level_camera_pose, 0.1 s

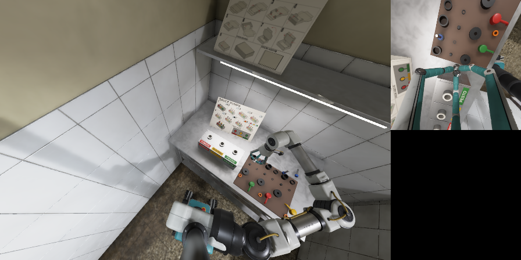R 427 899 322, 0 100 0, -76 0 -65, 18, tips 0 -13 199, 14 8 199, -15 9 199. Base. Camera 1097, -1 84 54, 100 1 0
R607725331500600500424500435018t500500500i500500500m500500500 B500500500

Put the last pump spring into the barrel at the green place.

R593722340500600500424500435003t500506498i488496496m512495496
